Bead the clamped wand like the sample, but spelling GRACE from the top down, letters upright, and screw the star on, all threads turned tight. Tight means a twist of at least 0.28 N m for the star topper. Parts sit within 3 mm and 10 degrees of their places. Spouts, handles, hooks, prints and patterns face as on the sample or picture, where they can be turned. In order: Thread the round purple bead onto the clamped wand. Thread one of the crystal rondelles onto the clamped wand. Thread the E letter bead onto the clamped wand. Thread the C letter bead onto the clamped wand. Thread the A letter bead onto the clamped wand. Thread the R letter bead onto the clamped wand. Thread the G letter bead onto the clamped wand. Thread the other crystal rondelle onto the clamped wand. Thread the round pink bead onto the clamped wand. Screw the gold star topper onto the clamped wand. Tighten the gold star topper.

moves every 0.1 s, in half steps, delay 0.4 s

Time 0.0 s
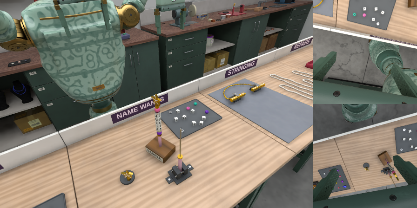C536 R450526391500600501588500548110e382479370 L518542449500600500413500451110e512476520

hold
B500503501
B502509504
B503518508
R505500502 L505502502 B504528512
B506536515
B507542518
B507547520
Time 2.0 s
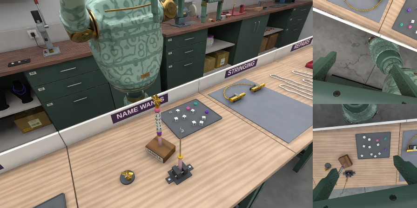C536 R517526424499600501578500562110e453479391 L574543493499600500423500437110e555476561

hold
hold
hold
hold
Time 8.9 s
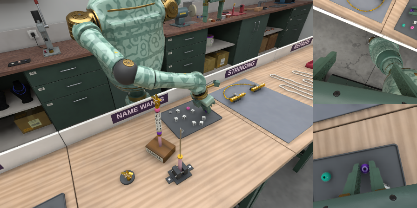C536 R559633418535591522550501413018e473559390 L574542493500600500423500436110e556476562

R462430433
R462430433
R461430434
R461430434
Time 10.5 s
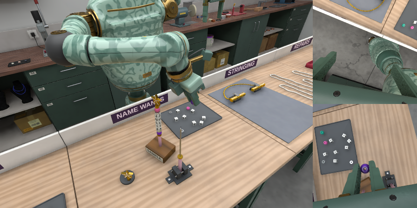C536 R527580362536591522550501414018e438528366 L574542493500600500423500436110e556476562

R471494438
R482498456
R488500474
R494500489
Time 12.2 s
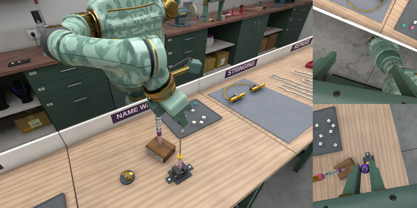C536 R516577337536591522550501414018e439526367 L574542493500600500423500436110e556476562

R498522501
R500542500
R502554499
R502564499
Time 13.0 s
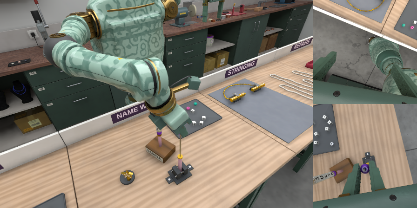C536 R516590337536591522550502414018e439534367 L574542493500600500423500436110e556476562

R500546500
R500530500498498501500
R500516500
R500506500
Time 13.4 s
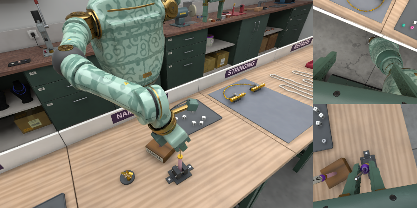C536 R516605337536591522550501414018e441542368 L574542493500600500423500436110e556476562

R500502500500500500512
hold
hold
hold
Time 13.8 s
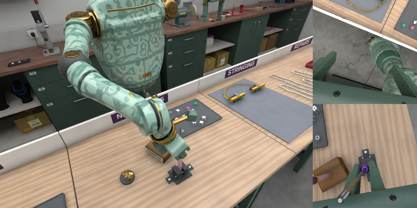C536 R516611337535591522551501414017e442544369 L574542493500600500423500436110e556476562

hold
hold
R497490499
R497478497
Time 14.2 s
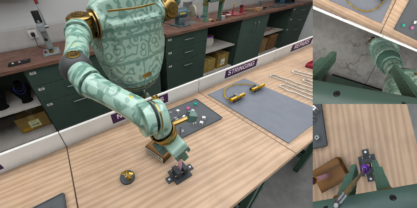C536 R516611337535591522551501414029e442544369 L574542493500600500423500436110e556476562

R495460498
R493442498
R492422496
R496412500
R521420516
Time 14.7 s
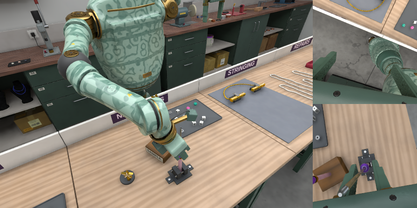C536 R515606337535591522551501414029e441542368 L574542493500600500423500436110e556476562

R548438538
R568458552500502500500
R575476560500504500500
R568492569500508500500
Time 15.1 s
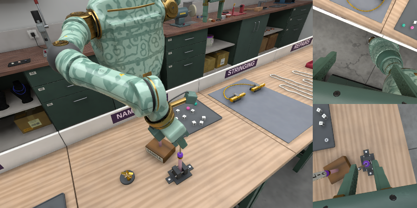C536 R515591336535591522551501414029e439533367 L574542493500600500423500436110e556476562

R558504577500512500500
R539522582501518497500
R519538587499526498500
R503548582500530500500
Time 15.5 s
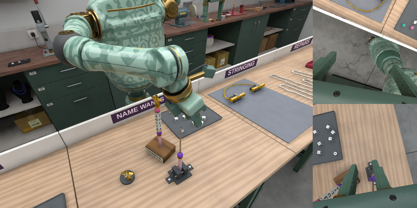C536 R530583348535591521549501413029e447530369 L574542493500600501423500436110e556476562

R494554581502530499500
R489558581502532499500
R487560580500532500500
R482568566500532500500
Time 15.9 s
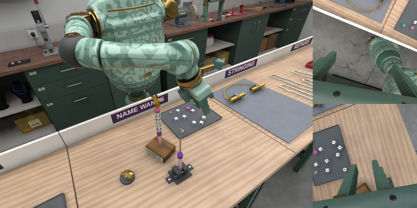C536 R537589366539591514534500406029e445534368 L574542493500600500423500436110e556476562

R477576553502530499500
R469584533502526499500
R464584511500522500500
R467574497500516500500
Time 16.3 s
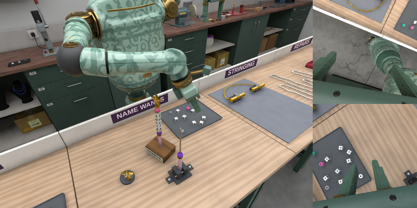C536 R535602384541591505512500401029e443541368 L574542493500600500423500436110e556476562

R473558491500510500500
R479540491500506500500
R486524492500504500500
R494510496
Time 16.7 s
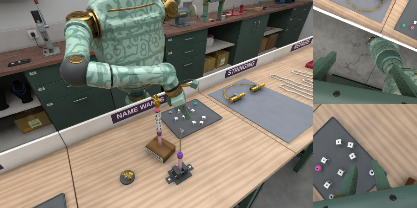C536 R528620389541591497493500400029e440551370 L574542493500600500423500436110e556476562

hold
hold
R498508501
R498520501
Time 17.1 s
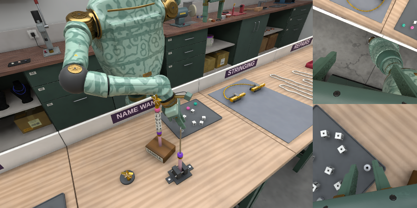C536 R524628388541591496489500401029e437555370 L574542493500600500423500436110e556476562

R498528501
R500532500
R500524500
R498512501
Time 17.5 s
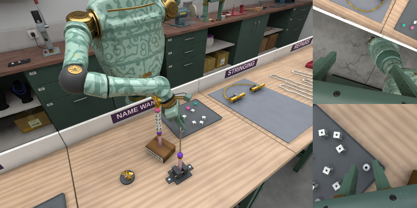C536 R524631388541591496489500401029e437556371 L574542493500600500423500436110e556476562

R498506501
hold
hold
R501498502500500500484
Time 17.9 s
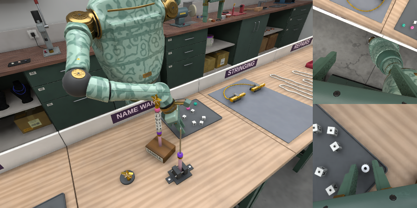C536 R524636388541591496489500401029e437559372 L574542493500600500423500436110e556476562

hold
hold
R500500500500500500495
hold
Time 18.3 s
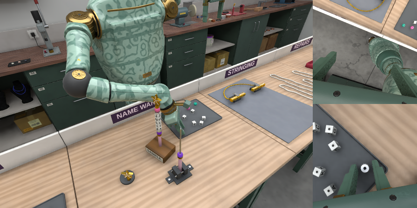C536 R524636388541591496489500401029e438559372 L574542493500600500423500436110e556476562

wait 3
R500490500
R500478500
R500460500
R499442498
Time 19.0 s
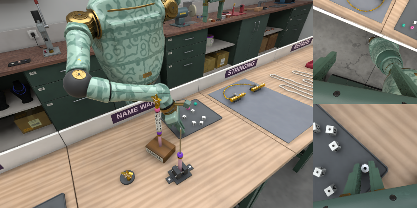C536 R524636388541591496489500401016e438559372 L574542493500600500423500436110e556476562

R501424497500498500500
R506410498500496500500e500442483
R511404496501494502500
R514402493501492502500
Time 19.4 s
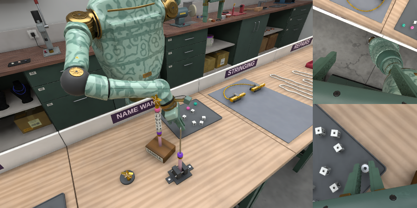C536 R524628387541591496489500401016e437555370 L574542493500600500423500436110e556476562

R519402489500488500500
R522406485500486500500
R523406476502482499500
R517410466502478499500
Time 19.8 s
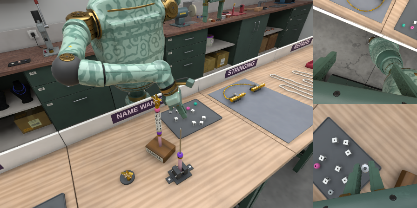C536 R527607386541591497493500400016e437542367 L574542493500600500423500436110e556476562

R505422449500476500500
R490436433500474500500
R477456419500474500500
R466474412500474500500
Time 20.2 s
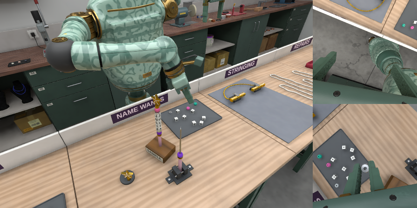C536 R531587381541591504507501400016e438531367 L574542493500600500423500436110e556476562

R460482410500472500500
R460488410497474499500
R459494413497476499500
R457498418498478501500
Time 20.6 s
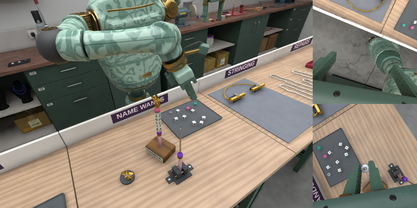C536 R527577364540591512526502403016e434526366 L574542493500600500423500436110e556476562

R461504429498482501500
R469508445498486501500
R478506463500492500500
R485504478500496500500
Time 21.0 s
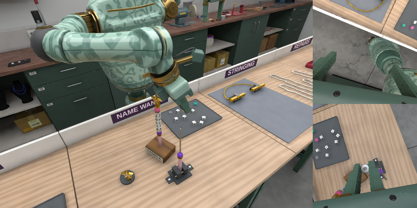C536 R518575345538591519543501410016e433526366 L574542493500600500423500436110e556476562

hold
hold
R500500500
hold
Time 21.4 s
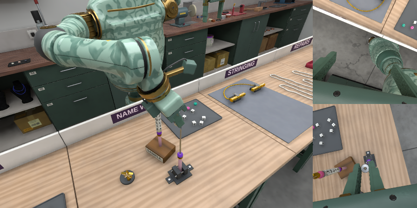C536 R513576335536590522550501413016e435526366 L574542493500600500423500436110e556476562

hold
R507502506
R514504510
R516508509498498501500
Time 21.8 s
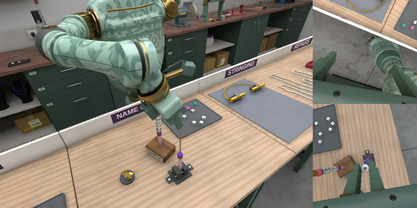C536 R513577335536591522550501413016e436526366 L574542493500600500423500436110e556476562

R514510508
R506512504
R501514502
R498524501
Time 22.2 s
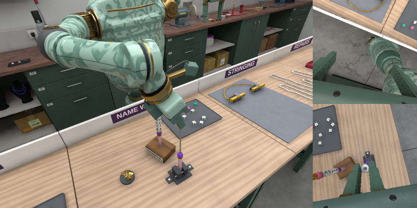C536 R515578336536591522550501414016e437527366 L574542493500600500423500436110e556476562

R500534500
R500550500
R500564500
R500574500
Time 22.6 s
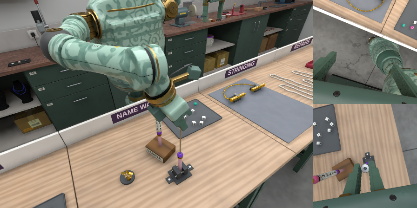C536 R516582337536591522551501414016e438529366 L574542493500600500423500436110e556476562

R498572501
R498562501
R500550500
R500534500
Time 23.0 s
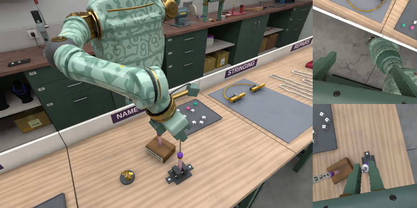C536 R516595337535591522551501414016e439536367 L574542493500600500423500436110e556476562

R498518501
R498506501
R500502500500500500513
R500500500
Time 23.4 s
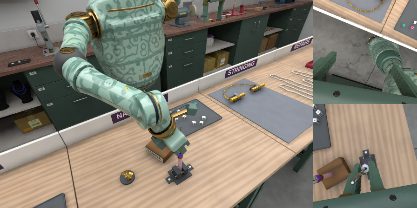C536 R516607337536591522551501414016e441542368 L574542493500600500423500436110e556476562

hold
hold
hold
hold
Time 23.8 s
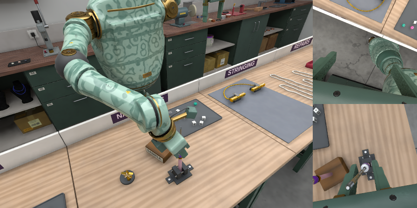C536 R516608337536591522551501414029e441542368 L574542493500600500423500436110e556476562

R497490499
R495478498
R492460496
R495446498500502500500
R519438510501506502500
R543442525501510502500
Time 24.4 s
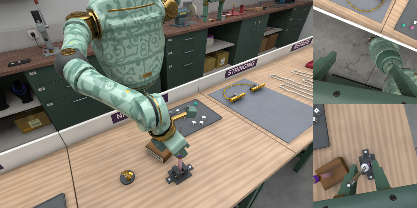C536 R515606337536591522551501414029e440541368 L574542493500600500423500436110e556476562

R563460543500512500500
R571480559500514500500
R563494573500512500500
R549502582499508498500
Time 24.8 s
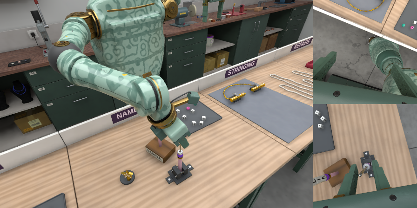C536 R519593339536591520547501412029e440535367 L574542493500600500423500436110e556476562

R533510590499506498500
R518516596
R508522597502502499500
R503526595
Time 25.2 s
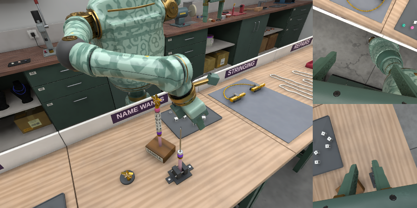C536 R533591354537591517539501408029e445534368 L574542493500600501423500436110e556476562

R504532592
R505542588500502500500
R504556580500504500500
R506568568502506499500
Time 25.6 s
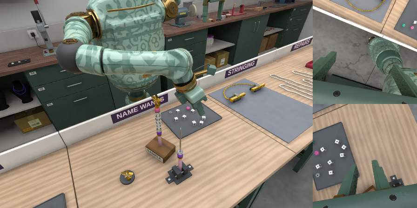C536 R536596375538591516537501407029e444536368 L574542493500600500423500436110e556476562

R509580552502508499500
R509584537500510500500
R509574524500508500500
R506562515500508500500
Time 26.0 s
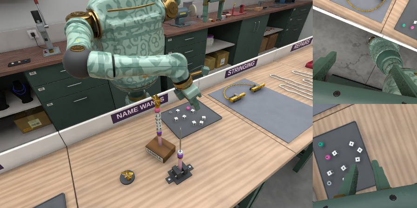C536 R537608393539591515534501406029e447543370 L574542493500600500423500436110e556476562

R505542507
R503524503
R500512500500502500500
hold
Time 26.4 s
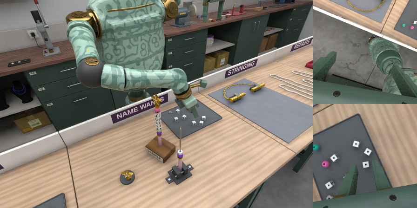C536 R539625399539591513528501404029e451553374 L574542493500600500423500436110e556476562

hold
hold
R498508501
R498520501499498498500
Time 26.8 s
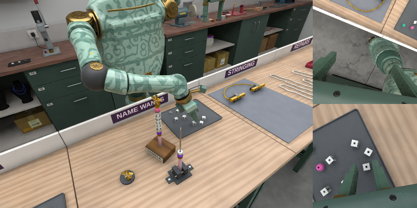C536 R539628399539591512527501404029e452556375 L574542493500600500423500436110e556476562

R500528500
R500532500
R500524500
R498514501
R498506501
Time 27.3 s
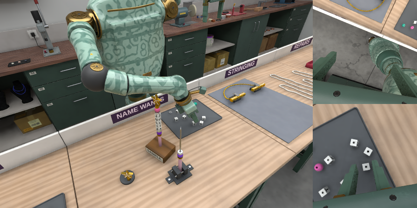C536 R539631399540591512527501404029e452558376 L574542493500600500423500436110e556476562

hold
hold
R500500500500500500483
hold
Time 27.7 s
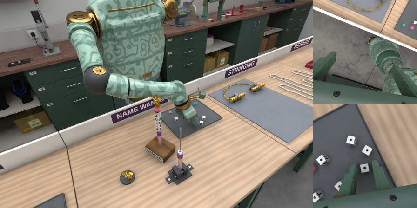C536 R539636399540591512528501404029e452560377 L574542493500600500423500436110e556476562

hold
hold
hold
R501498502500500500496
